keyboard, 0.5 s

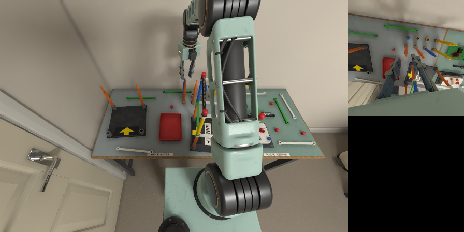R 70 545 626, 0 100 0, 92 1 39, 38. Base. Head 0 57. Camera 808, 0 84 54, 100 0 0

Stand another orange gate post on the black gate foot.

> d1 f7
